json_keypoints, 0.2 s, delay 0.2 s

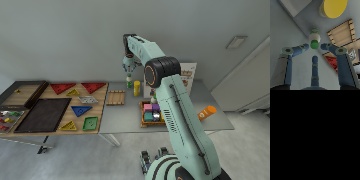R 643 169 998, 6 8 -100, -36 93 5, 38, tips 0 -27 147, 23 13 146, -24 14 146. Base. Camera 50 200 1490, 62 -9 -78, -14 -99 0
{"arm": {"points": [636.5, 159.5, 1117.2, 653.6, 142.1, 996.2, 632.7, 196.2, 999.3], "thumb": [0.0, -27.1, 146.7], "index": [23.3, 13.1, 146.4], "middle": [-23.6, 13.7, 146.2]}, "base": [0.0, 0.0, 0.000]}

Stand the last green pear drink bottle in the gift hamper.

{"arm": {"points": [638.5, 159.8, 1110.8, 656.5, 142.4, 989.9, 635.7, 197.1, 993.1], "thumb": [0.0, -27.9, 146.8], "index": [23.4, 13.1, 146.4], "middle": [-23.6, 13.9, 146.1]}, "base": [-0.2, -0.1, 0.000]}
